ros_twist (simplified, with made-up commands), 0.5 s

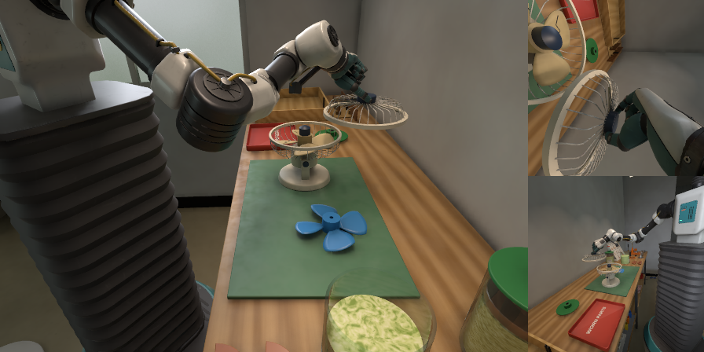R 506 -495 270, 46 -59 -66, 78 62 -1, 24, tips 14 21 124, 14 75 125, 6 45 62, -11 43 56, -22 42 51. Base. Camera -258 -802 490, 66 57 -49, 63 -77 -5

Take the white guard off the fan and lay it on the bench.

twist: {linear: {x: 0.072, y: -0.142, z: -0.157}, angular: {x: 0.01, y: 0.02, z: 0.06}}
gripper: {position: 0.009}
thumb: {thumb_x: 0.000, thumb_y: 0.000, thumb_z: 0.000}
index: {index_x: 0.000, index_y: 0.000, index_z: 0.000}
middle: {middle_x: 0.000, middle_y: 0.000, middle_z: 0.000}
ring: {ring_x: 0.000, ring_y: 0.000, ring_z: 0.000}
little: {little_x: 0.000, little_y: 0.000, little_z: 0.000}
cmd_vel: {linear: {x: 0.000, y: 0.000}, angular: {z: 0.000}}
